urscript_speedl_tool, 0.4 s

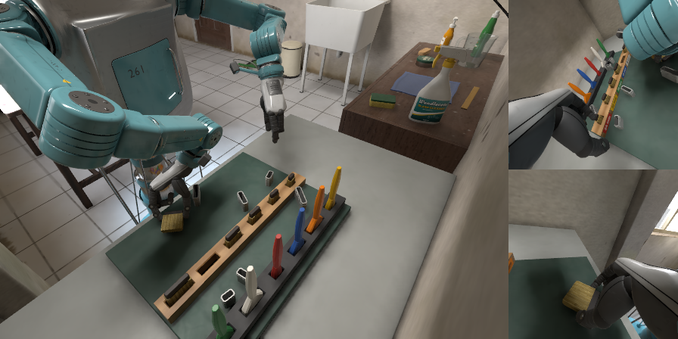R -217 519 417, 6 89 -45, -99 0 -14, 30, tips 15 14 124, 15 75 125, 7 43 70. L 36 404 599, 0 100 0, -26 0 97, 26, tips 15 -18 124, 15 -75 125, 6 -44 74. Base. Camera 562, -2 67 75, 100 3 0

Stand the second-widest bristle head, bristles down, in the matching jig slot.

speedl(in_tool([0.043, -0.019, -0.017, 0.17, -0.14, 0.52]), a=5) # right
rq_move(217) # right
set_thumb([0.001, -0.001, 0.003]) # right
set_index([0.000, -0.003, 0.001]) # right
set_middle([0.000, 0.000, -0.007]) # right
speedl(in_tool([0.000, 0.000, 0.000, 0.00, 0.00, 0.00]), a=5) # left
rq_move(186) # left
set_thumb([0.000, 0.000, 0.000]) # left
set_index([0.000, 0.000, 0.000]) # left
set_middle([0.000, 0.000, 0.000]) # left
set_base([0.000, 0.000, 0.000])
